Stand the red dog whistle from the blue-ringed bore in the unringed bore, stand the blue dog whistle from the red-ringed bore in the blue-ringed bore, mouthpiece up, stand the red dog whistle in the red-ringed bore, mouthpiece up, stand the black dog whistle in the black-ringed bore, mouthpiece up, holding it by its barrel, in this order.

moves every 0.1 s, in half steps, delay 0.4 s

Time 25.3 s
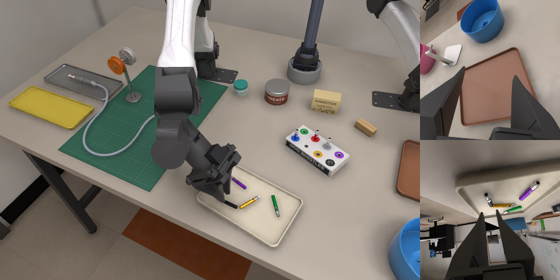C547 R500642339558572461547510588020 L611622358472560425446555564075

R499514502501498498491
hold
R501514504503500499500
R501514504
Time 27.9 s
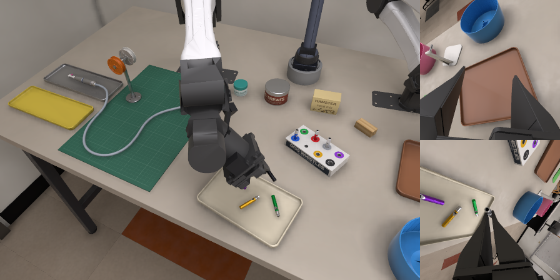C547 R527629349565573480576438519007 L611622358472560425446555564075

R569496532568548492500
R565490531565546495500
R560488529560542498500
R557486526556540498500
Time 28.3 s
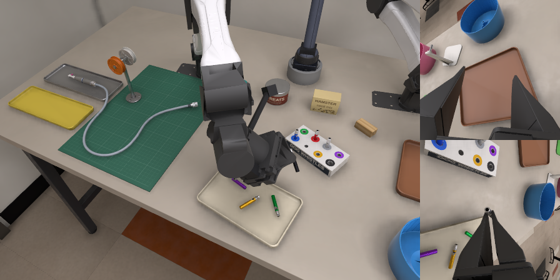C547 R541627355567574491567435464007 L611622358472560425446555564075

R551486524549536500500
R545484522542532500500
R541490516536528500500
R536502512530524500500
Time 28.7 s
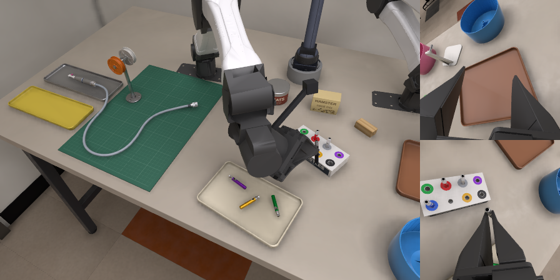C547 R553626359567574501547459422007 L611622358472560425446555564075

R526514509520514498500
R516522508511508498500
R511522506
R507522505
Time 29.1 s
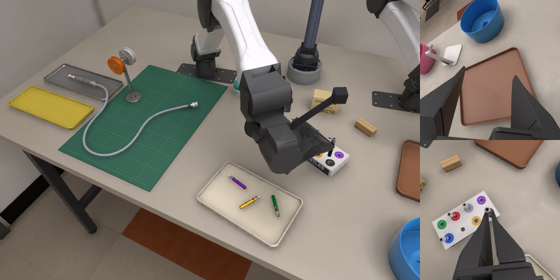C547 R561627362567574509528486405007 L611622358472560425446555564075

hold
hold
hold
R497508503501500498500
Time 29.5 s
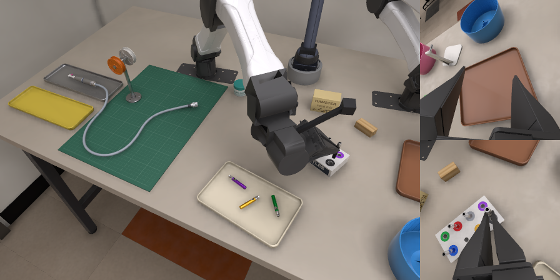C547 R564631363567573509523491403007 L611622358472560425446555564075

R491508501497500497500
R490510505495500496500
R490504503495500496500
R492494499
hold
